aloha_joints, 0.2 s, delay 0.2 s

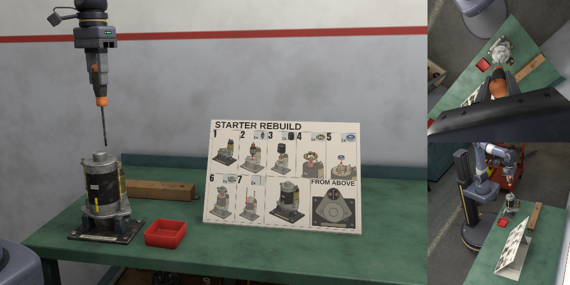R joints 11 9 76 0 96 7, 415 -67 408, -1 0 -100, 31 95 0, 31. Torso joints 509. Camera -300 -674 495, 88 38 -27, 39 -92 -2
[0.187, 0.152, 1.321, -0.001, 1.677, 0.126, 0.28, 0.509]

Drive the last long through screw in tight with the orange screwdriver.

[0.141, 0.137, 1.326, -0.007, 1.687, -0.695, 0.21, 0.509]
